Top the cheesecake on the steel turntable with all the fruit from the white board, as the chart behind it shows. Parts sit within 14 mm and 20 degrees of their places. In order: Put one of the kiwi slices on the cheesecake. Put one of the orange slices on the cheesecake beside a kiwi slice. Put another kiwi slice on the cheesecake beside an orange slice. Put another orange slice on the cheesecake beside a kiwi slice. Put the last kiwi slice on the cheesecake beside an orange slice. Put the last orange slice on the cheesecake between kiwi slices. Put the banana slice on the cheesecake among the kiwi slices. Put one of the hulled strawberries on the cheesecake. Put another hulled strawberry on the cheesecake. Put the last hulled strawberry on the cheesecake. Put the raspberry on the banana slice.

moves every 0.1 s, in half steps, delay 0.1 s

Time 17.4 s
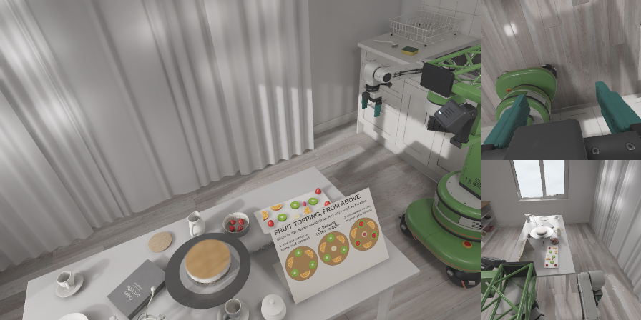C537 R636748646500600500466500594094e721704649

hold
R500496500
R500490500e500490500
R500480500e500480500
R500470500e500470500
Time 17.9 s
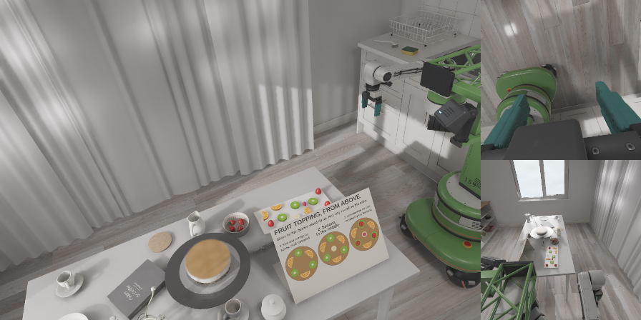C537 R636746646500600500466500594094e721702649

R500462500e500464500
R500454500e500456500
R500446500e500450500
R500448500e500450500
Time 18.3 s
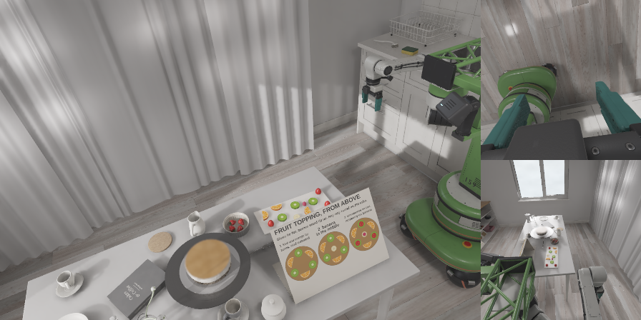C537 R636736646500600500466500594094e720692649

R500452500e500454500
R500456500e500458500
R500458500e500460500
R500462500e500462500
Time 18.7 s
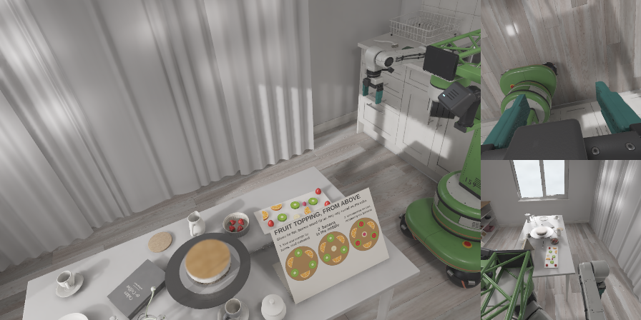C537 R636726646500600500466500594094e720683649

R500462500e500462500
R500462500e500462500
R500462500e500462500
R500466500e500464500
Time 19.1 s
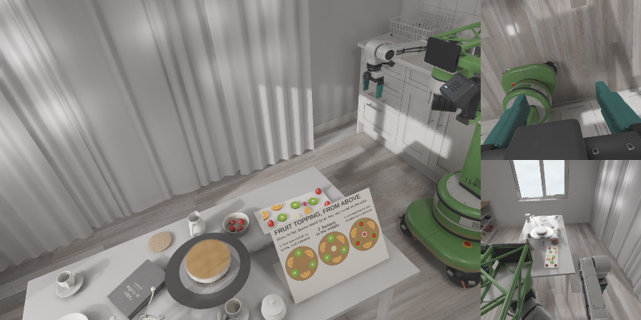C537 R636719646500600500466500594094e720675649

R500464500e500464500
R502462500e500464500
R502460500e500462500
R500460500e500460500
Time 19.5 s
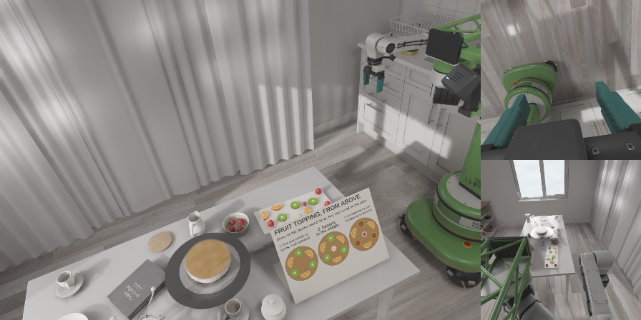C537 R636711646500600500466500594094e720667649

R500460500e500460500
R500460500e500460500
R500458500e500460500
R500462500e500462500
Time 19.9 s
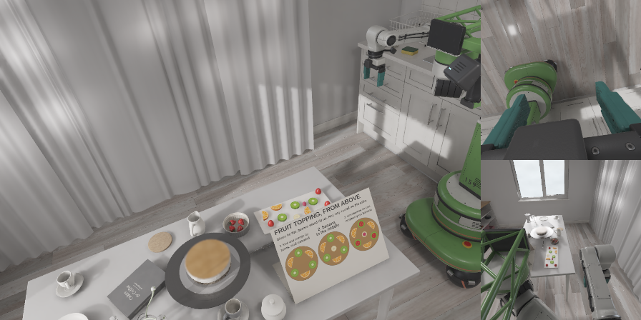C537 R636703646500600500466500594094e720659649

R500464500e500464500
R500466498e500464500
R500464498e500464500
R500462500e500464500
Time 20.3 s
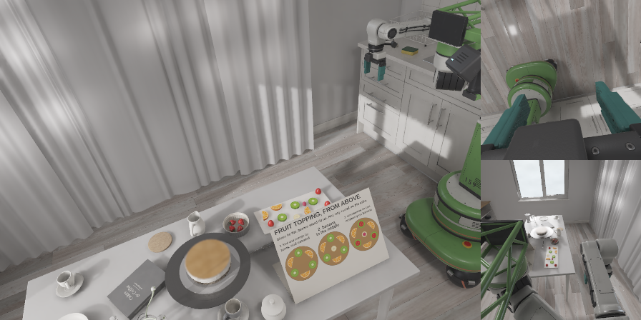C537 R636695646500600500466500594094e720651649

R500464500e500464500
R500466500e500464500
R500472500e502468502
R500480500e502476502
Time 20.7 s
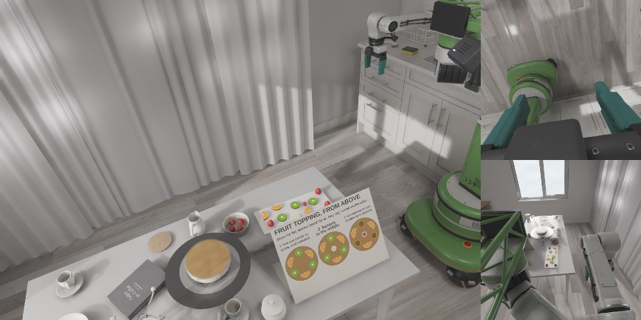C537 R636688646500600500466500594094e720644649

R500490500
hold
hold
hold
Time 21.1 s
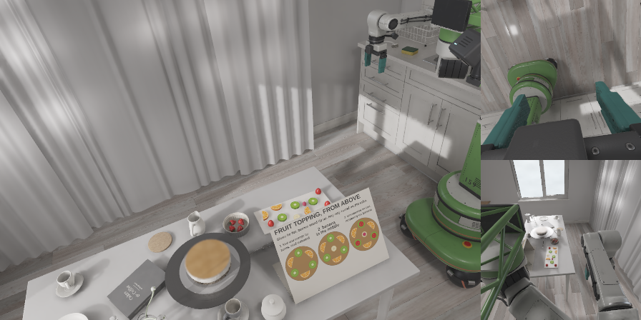C537 R636687646500600500466500594094e721642650

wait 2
B500499501
B501497502
B502494504
B502491506
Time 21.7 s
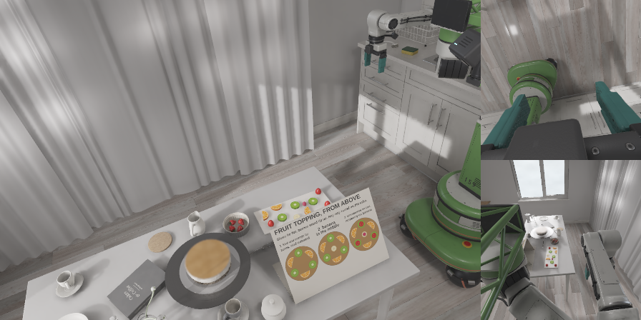C537 R635687646500600500466500594094e719642650

B503488507
B504486509
B505483511
B506480512
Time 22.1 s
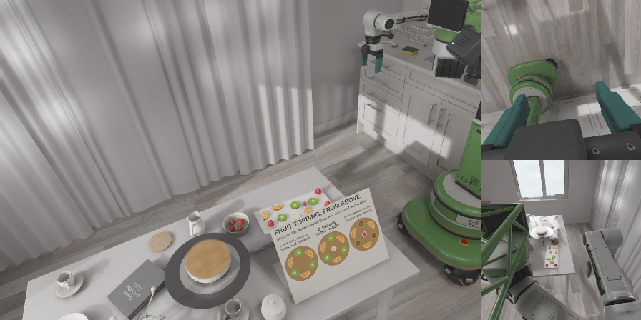C537 R630687647500600500463500593094e714642655

B506477514
B507475516
B508472518
B509469519
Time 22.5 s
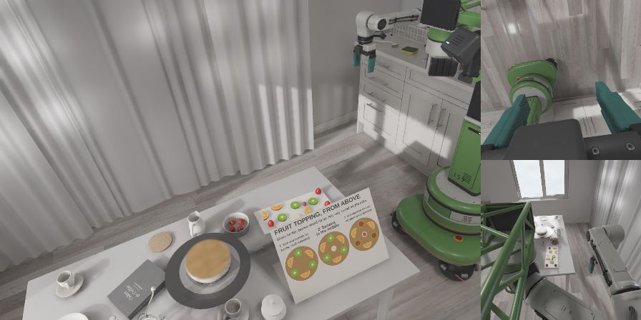C537 R621687650500600500459500591094e704642662

B509467520
B510465522
B511463524
B511460525
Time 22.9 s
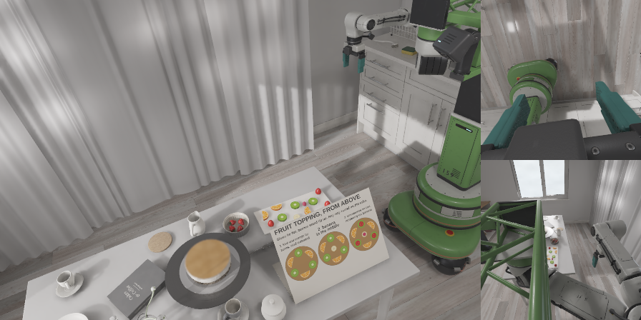C537 R609687653500600500453500588094e690642670

B512458527
B513456528
B514454529
B514452531
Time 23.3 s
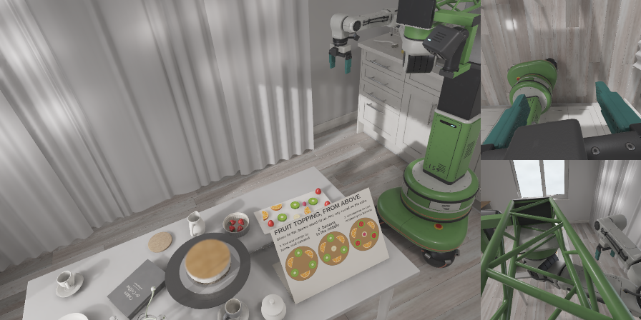C537 R592687656500600500446500584094e671642680

B515450532
B516448533
B516446534
B516445535
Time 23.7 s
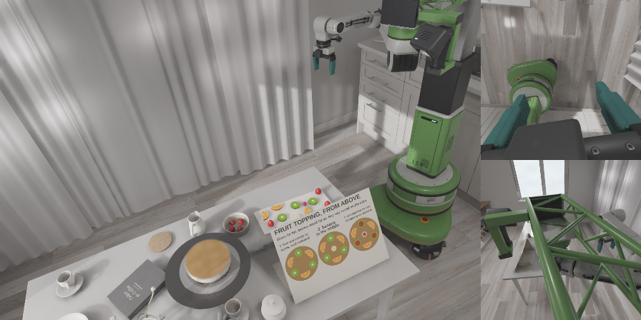C537 R569687657500600500437500578094e648642689

B517444536
B518442537
B518441537
B518440538
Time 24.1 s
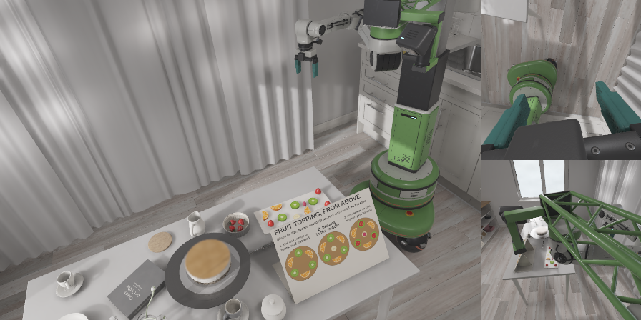C537 R550687657500600500429500571094e621642697

B518438539
B519437540
B520437541
B520436541
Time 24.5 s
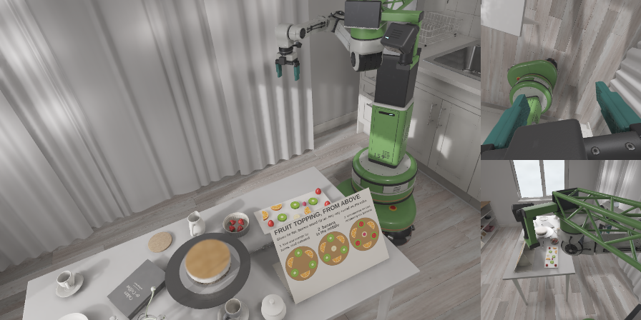C537 R526687653500600500421500562094e592642702

B520435541
B520434541
B520434542
B520434543
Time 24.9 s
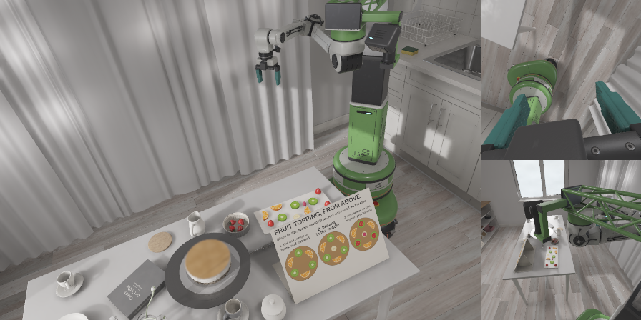C537 R501687646500600500414500551094e560642703

B520434542
B520434542
B521433542
B521433542
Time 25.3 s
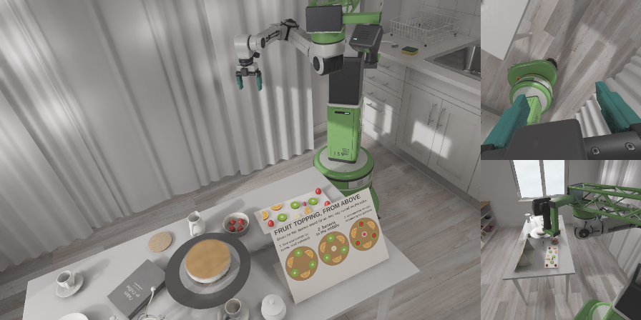C537 R474687634500600500407500538094e528642700

B520434542
B520435542
B520435542
B520435541
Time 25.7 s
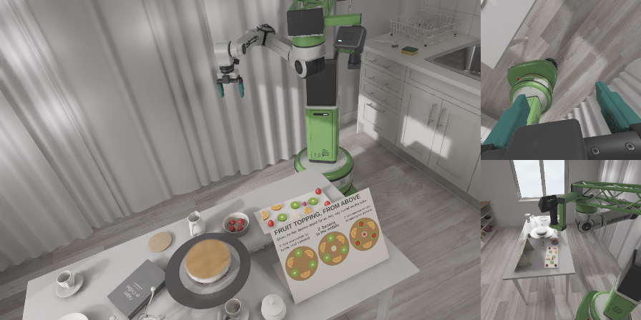C537 R455687622500600500404500527094e497642692

B519436540
B519437540
B519438540
B518439539
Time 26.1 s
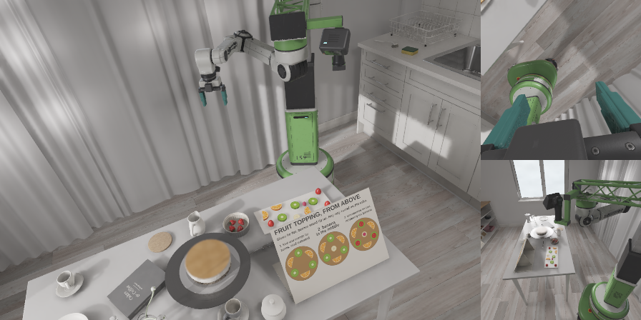C537 R435687607500600500401500515094e469642682

B518441538
B518442537
B517443536
B517444535
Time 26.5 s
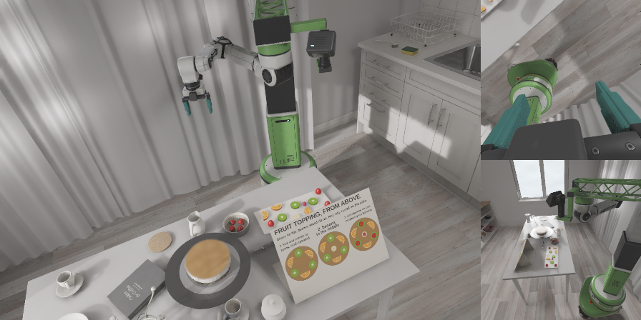C537 R417687588500600500400500502094e444642669

B516446534
B516448533
B515449532
B514451531
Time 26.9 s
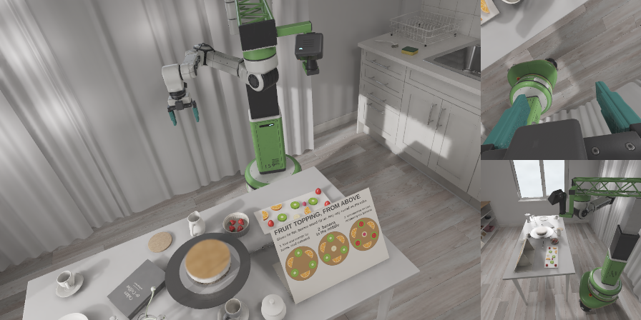C537 R406687574500600500400500493094e422642655

B514453530
B513455529
B513457527
B512459526
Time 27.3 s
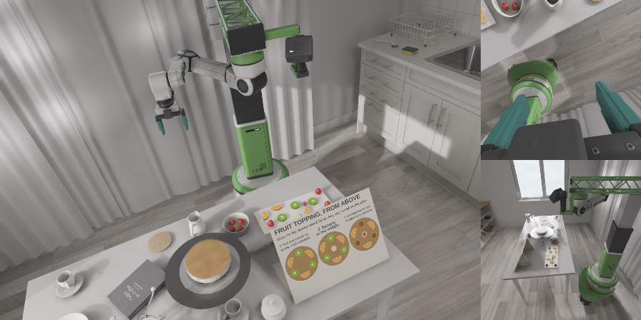C537 R395687557500600500402500483094e405642641

B511462525
B510464523
B510466521
B509469519
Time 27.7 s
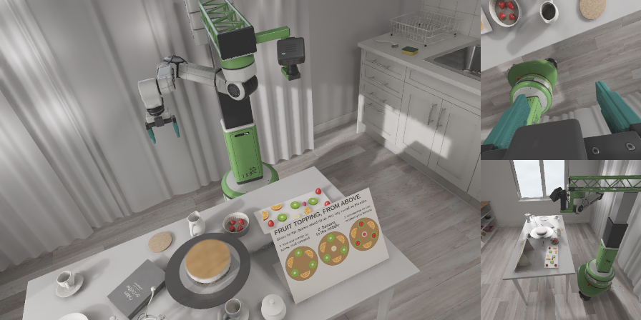C537 R388687544500600500403500476094e393642629

B508471518
B508474517
B507476515
B506479513
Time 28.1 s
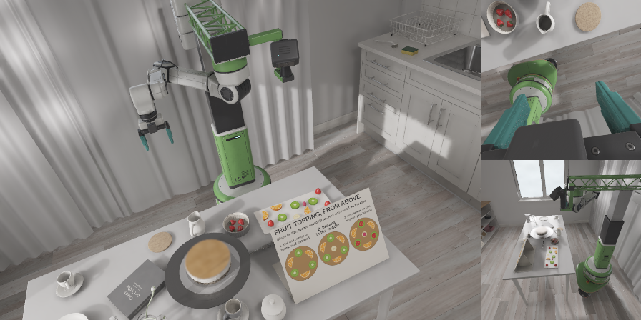C537 R384687535500600500404500471094e384642619

B505482512
B504484510
B503487508
B503490506
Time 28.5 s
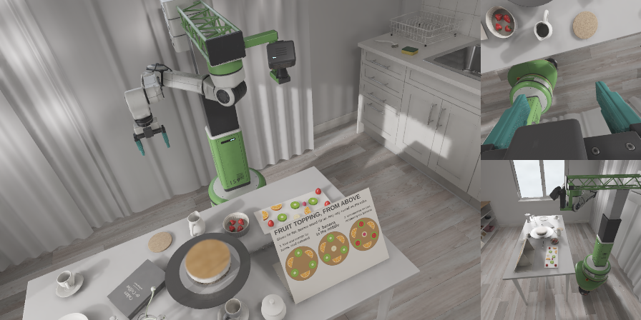C537 R382687529500600500405500468094e379642614

B502493504
B501496503
hold
hold
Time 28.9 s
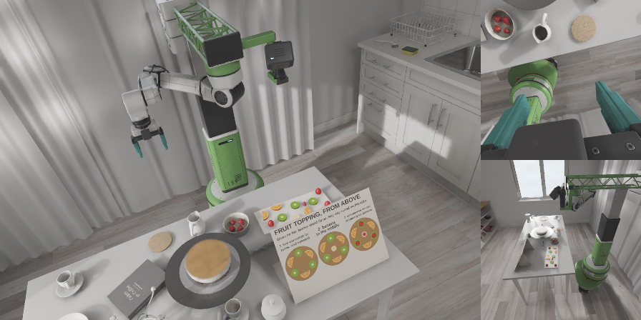C537 R381687527500600500406500467094e378642612

hold
hold
E502509
E507532
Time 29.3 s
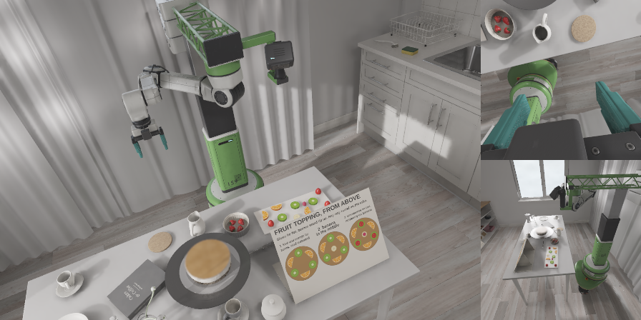C537 R381687527500600500406500467094e378642612

E513559
E516576
E515571
E510547
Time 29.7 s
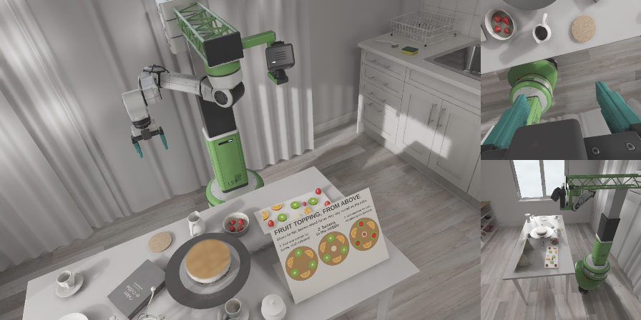C537 R381687527500600500406500467094e378642612

hold
hold
hold
hold
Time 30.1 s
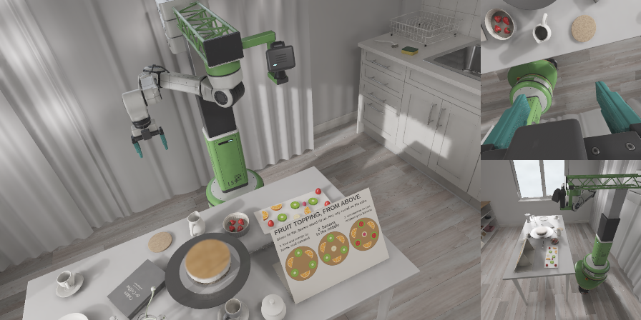C537 R381687527500600500406500467094e378642612

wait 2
R502510494
R507524484500500500462
R514546471
R521564459
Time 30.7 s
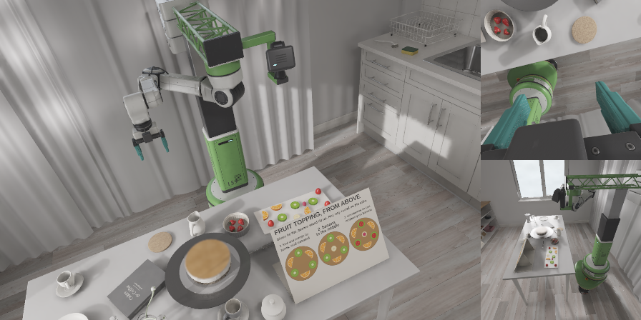C537 R383694523500600500406500467091e376645609

R530584448
R538596440e476554438
R546602441
R552602445
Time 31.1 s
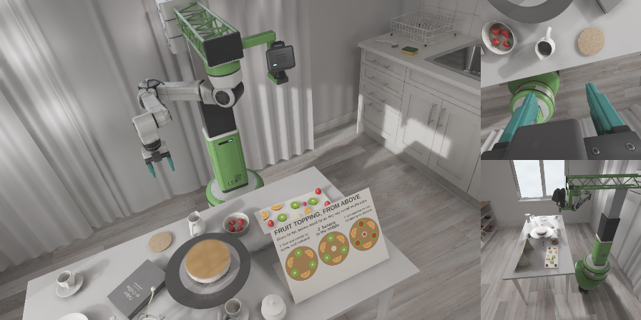C537 R392714511500600501406500467056e372656596

R558600450
R565598454e494562437
R573596463
R580592469
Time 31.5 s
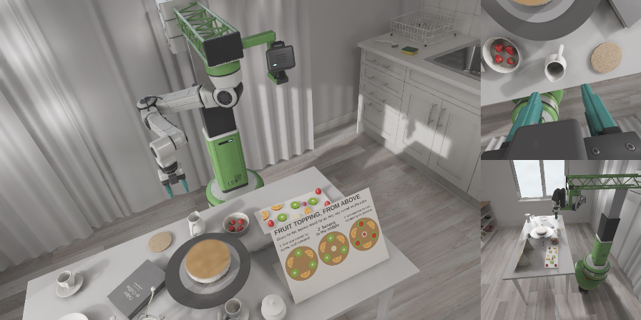C537 R404733503500600501406500467056e371670582

R588588476
R593584482
R597578491
R602572497
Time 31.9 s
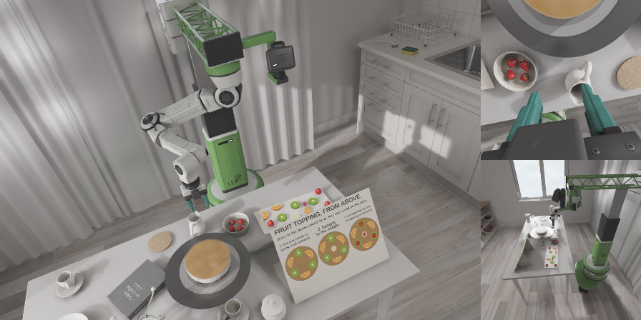C537 R426753500500600501406500467056e375686570

R606568503
R610564508
R611558514
R613552518
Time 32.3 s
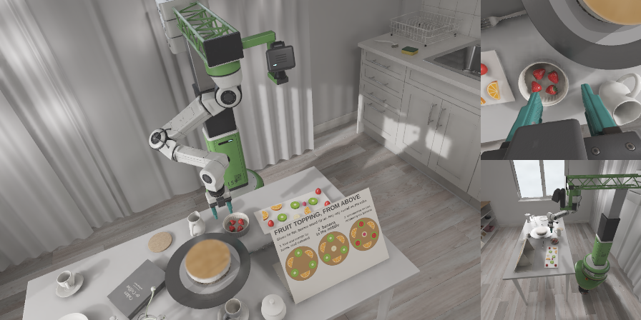C537 R449766502500600500406500467056e383701559

R613548522
R615546524
R616544528
R618540532
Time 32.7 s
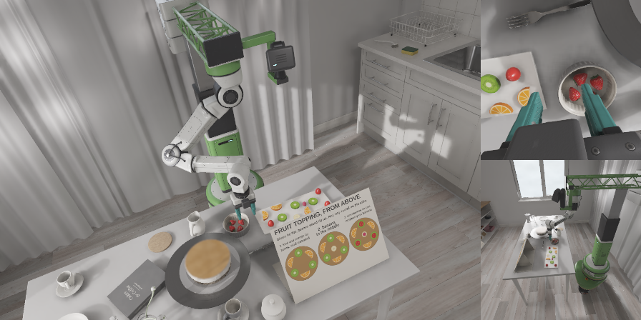C537 R470774507500600500406500467056e396715549

R616536534
R614534534
R602530531
R586524528
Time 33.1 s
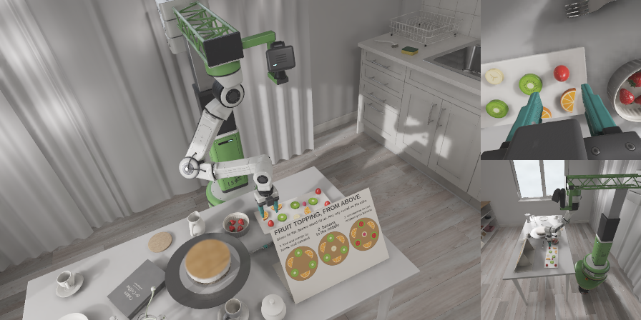C537 R496782516499600500406499467056e414728543

R563516520
R539510513
R518504505
hold
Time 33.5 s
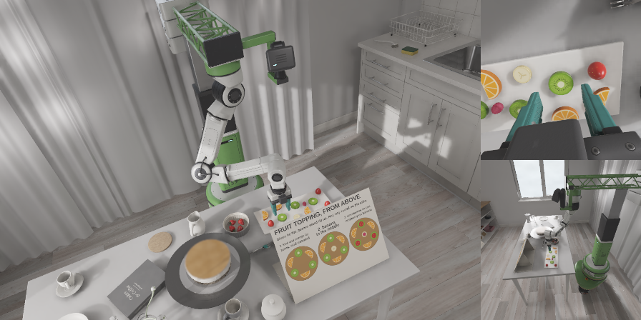C537 R503785518499600500406499467056e422732542

hold
hold
R498508500
R496518502
R496530504
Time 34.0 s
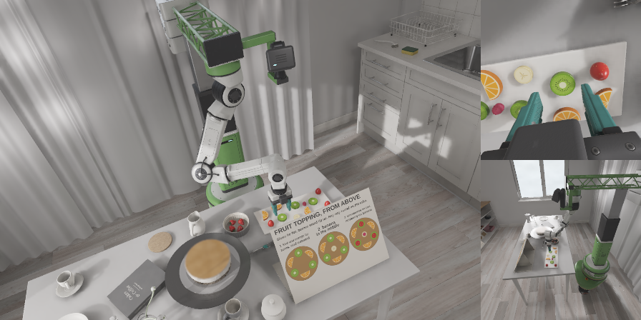C537 R503787518500600500406500467056e422732543

R496536504
R496540502
R498538500
R500528500
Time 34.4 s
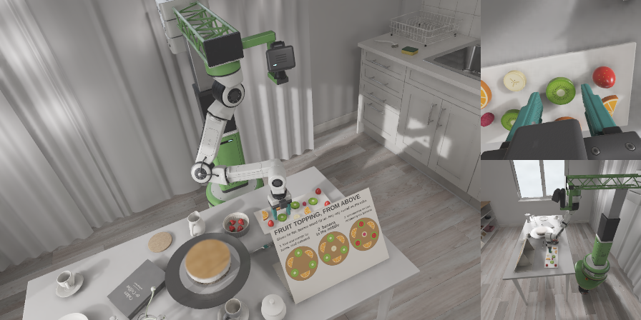C537 R502794519499600500406500467056e421732543

R502516500
R500506500
hold
hold
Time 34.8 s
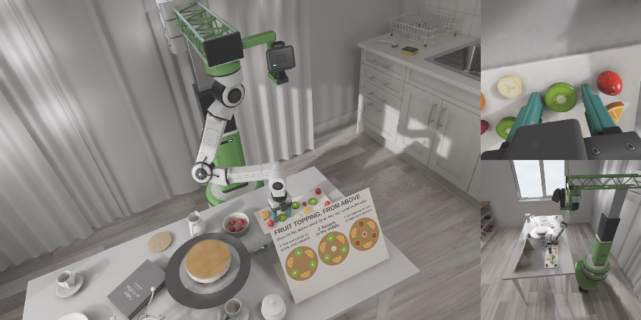C537 R502797519500600500406500467056e421732544

R500500500500500498484
hold
R500500502500500500500
hold
hold
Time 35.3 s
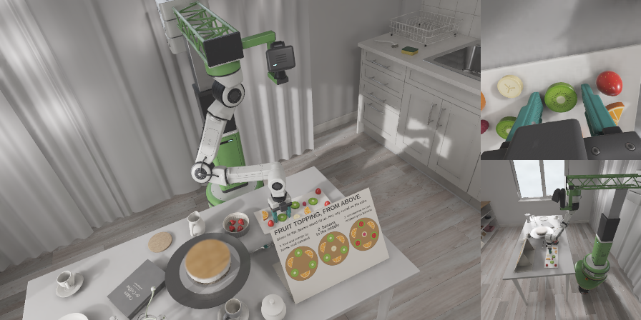C537 R502797519500600500406500467044e421732544

hold
hold
hold
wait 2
R500496500
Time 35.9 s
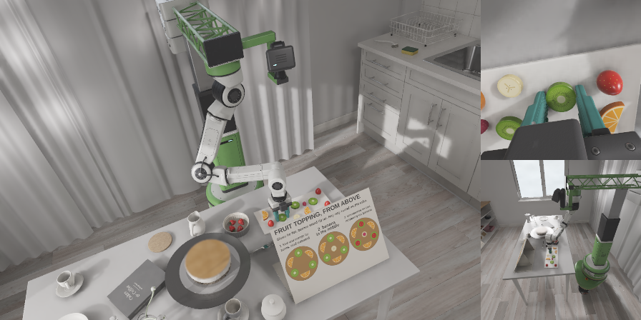C537 R502797519500600500406500467041e421732544

R500488500
R500472500
R500454500e500500502
R500448498
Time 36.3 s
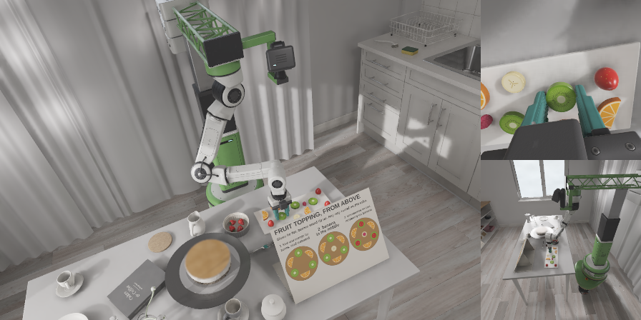C537 R502790519500600500406500467041e421732544

R500454500
R500468500
R498484500
hold
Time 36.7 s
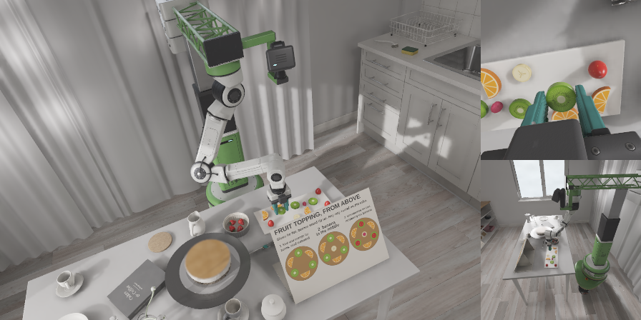C537 R502784519500600500406500467041e421732543

hold
hold
R490496493
R477490486500502500500
R454482473500504500500
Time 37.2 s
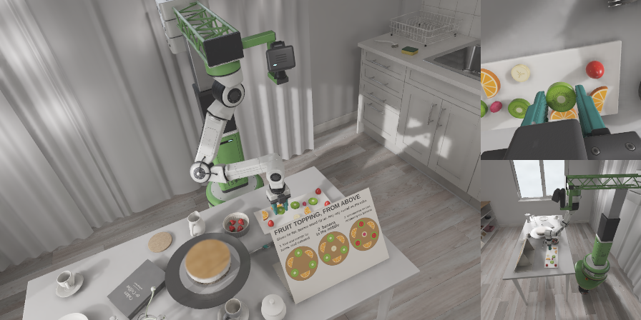C537 R500783517500600500406500467041e419731543

R433474459500506500500
R411464448500508500500
R400460441500510500500
R396460437500510500500
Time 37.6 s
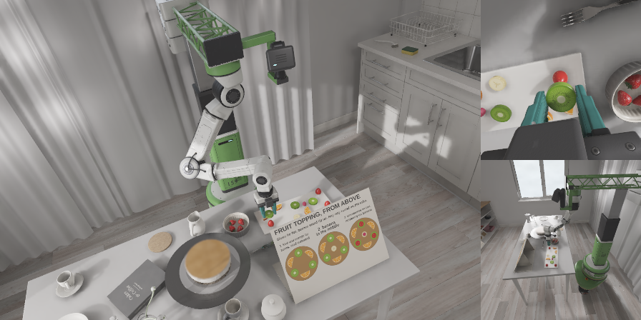C537 R480776505500600500404500474041e407723545

R396460437500510500500
R394460437500508500500
R394460437500508502500
R394462437500510502500
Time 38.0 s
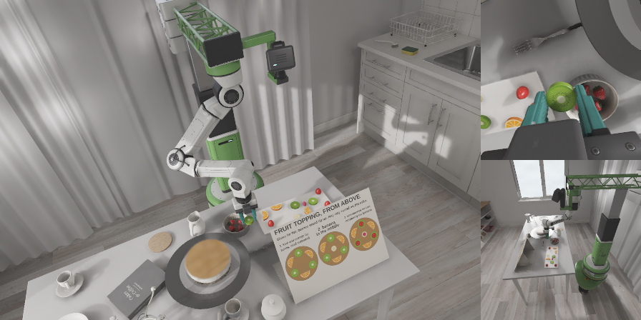C537 R461768493500600500402500479041e396714548

R394464437500510500500
R392466436500510500500
R392468436500510500500
R396474437500508500500
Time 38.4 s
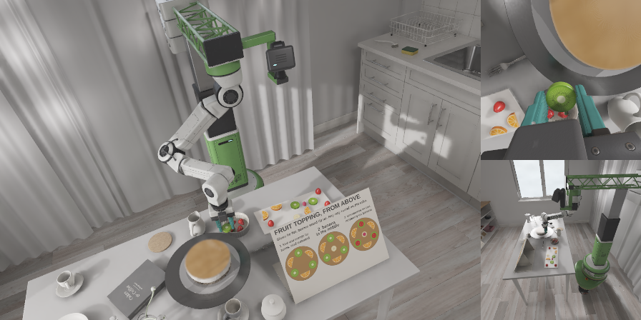C537 R439761479500600501401501486041e389706548

R400484441498508500500
R415502450498508502500
R433518459500506502500
R462536475500504500500e503500490
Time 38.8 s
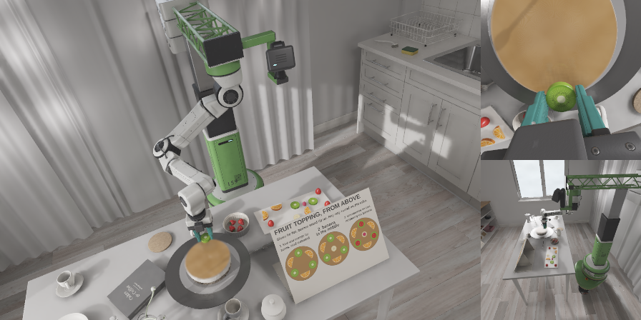C537 R420762466500600501400501491041e387701546

R485546491
R498538500
R502524502500500502514
R500510500
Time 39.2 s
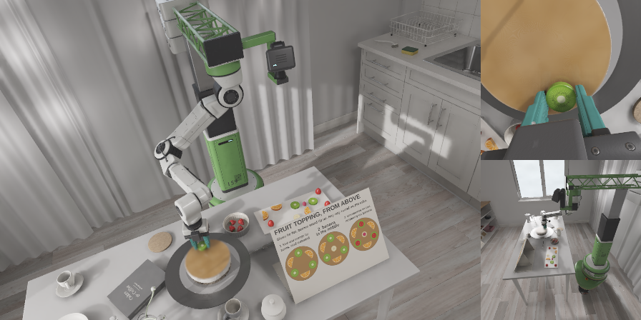C537 R419769466500600500400500492041e388703546

hold
hold
hold
hold
